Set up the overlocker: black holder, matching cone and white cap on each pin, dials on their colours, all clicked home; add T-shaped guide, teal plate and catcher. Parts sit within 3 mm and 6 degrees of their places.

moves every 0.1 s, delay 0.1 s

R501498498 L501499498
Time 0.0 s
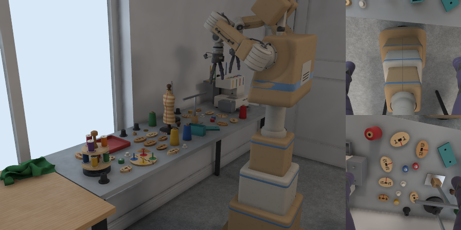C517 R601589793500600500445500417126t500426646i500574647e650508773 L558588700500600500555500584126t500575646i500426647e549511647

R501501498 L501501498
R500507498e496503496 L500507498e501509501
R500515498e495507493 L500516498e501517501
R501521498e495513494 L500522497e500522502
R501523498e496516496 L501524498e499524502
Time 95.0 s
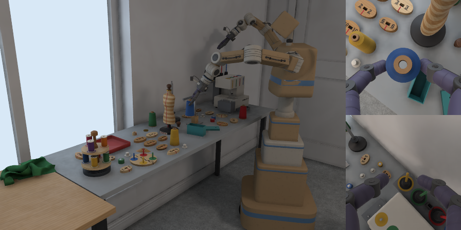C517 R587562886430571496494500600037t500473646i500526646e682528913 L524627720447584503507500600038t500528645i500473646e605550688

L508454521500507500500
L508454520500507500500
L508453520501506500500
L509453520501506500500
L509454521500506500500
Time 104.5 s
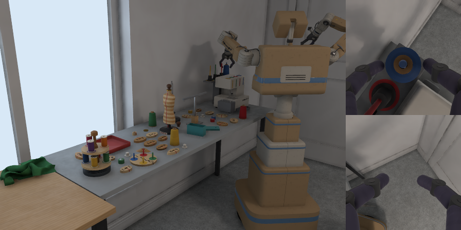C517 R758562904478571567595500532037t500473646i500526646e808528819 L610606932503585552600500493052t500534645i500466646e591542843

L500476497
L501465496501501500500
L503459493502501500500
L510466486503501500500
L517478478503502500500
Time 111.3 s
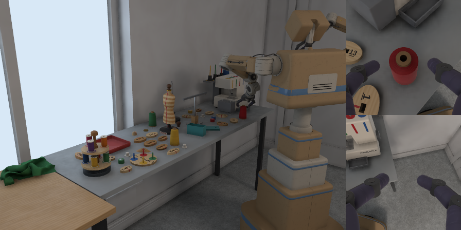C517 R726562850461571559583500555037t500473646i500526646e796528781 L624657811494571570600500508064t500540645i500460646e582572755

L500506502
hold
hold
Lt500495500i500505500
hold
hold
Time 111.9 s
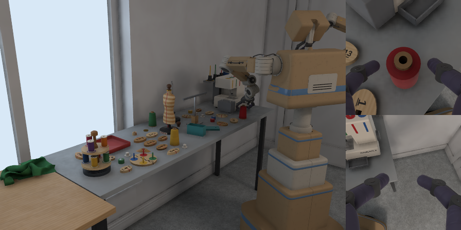C517 R726562850461571559583500555037t500473646i500526646e796528781 L624661813494571571600500508062t500540645i500461646e583574755

Lt500496500i500505500
Lt500496500i500505500
Lt500496500
Lt500496500i500505500
Lt500496500i500505500
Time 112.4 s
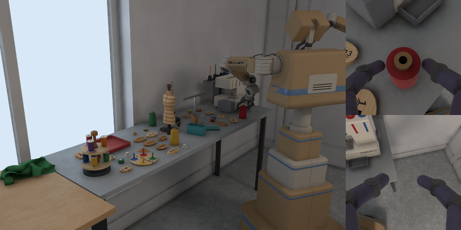C517 R726562850461571559583500555037t500473646i500526646e796528781 L624661813495571571600500508048t500533646i500468646e583574755

Lt500496500
Lt500501500i500501500
Lt500493499i500511498
Lt500485496i500523493
L500497499t500478493i500532488
L499488500
L498476501t500477492i500532487
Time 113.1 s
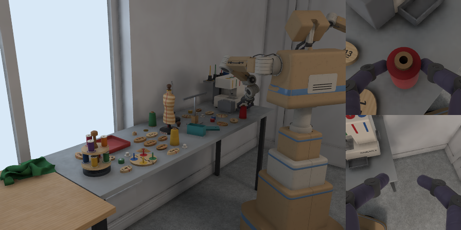C517 R726562850461571559583500555037t500473646i500526646e796528781 L624660813495571570600500508039t500529646i500474646e583574755

L496465506
L494458511500501500500
L492454514500502500500
L491453515500502500500
L490453516500502500500e494468490
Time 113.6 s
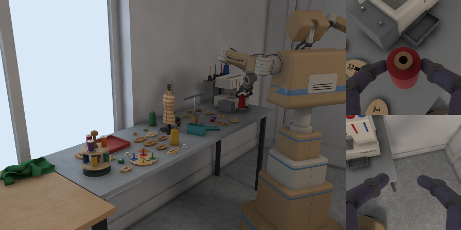C517 R726562850461571559583500555037t500473646i500526646e796528781 L622639818496571571600500505038t500528645i500473646e580561753

L490453517500502500500
L491452517500502500500
L491452517500502500500
L490453517500502500500
L490453517500503500500
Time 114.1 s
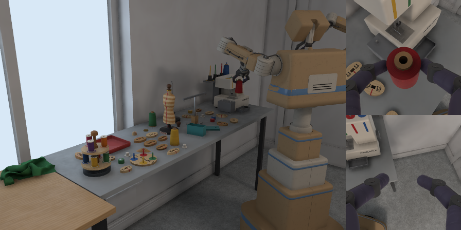C517 R726562850461571559583500555037t500473646i500526646e796528781 L617614828499571571600500501038t500528645i500473646e577546747

L490454517
L490453517501502500500
L491453517501502500500
L491454517500502500500
L490455517500502500500
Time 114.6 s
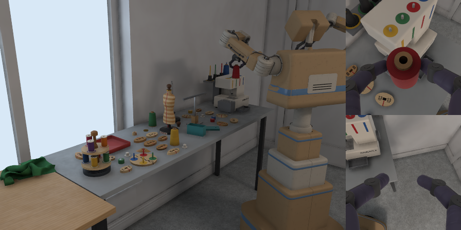C517 R726562850461571559583500555037t500473646i500526646e796528781 L612592838502571571600500497038t500528645i500473646e580535744

L491457516501502500500
L492465513
L493475510
L496486505
L499495500
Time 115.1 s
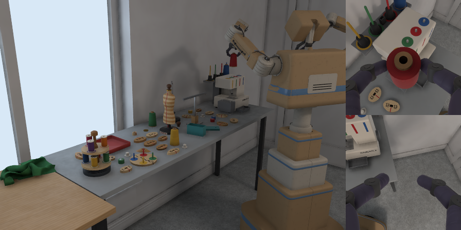C517 R726562850461571559583500555037t500473646i500526646e796528781 L608571847504571570600500495038t500528645i500473646e588528745

hold
hold
L499499498500501500500
hold
B501500500
B506499500
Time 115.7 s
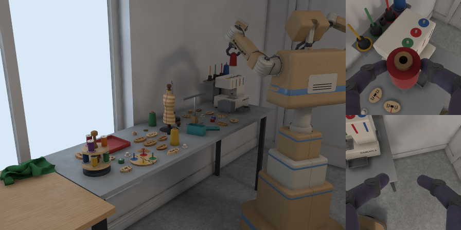C517 R726562850461571559583500555037t500473646i500526646e796528781 L607571847504571570600500494038t500528645i500473646e589528745

B512498500
B518496500
B524495501
B530495501
B534494500
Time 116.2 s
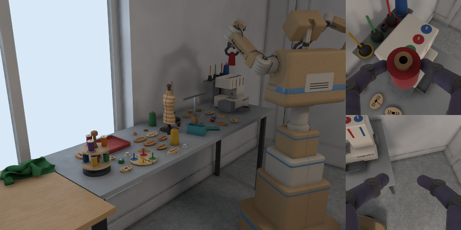C517 R725562859461571559583500555037t500473646i500526646e795528789 L606571856504571570600500494038t500528645i500473646e588528753

B536493500
B539493501
B541493501
B542492501
B541492500
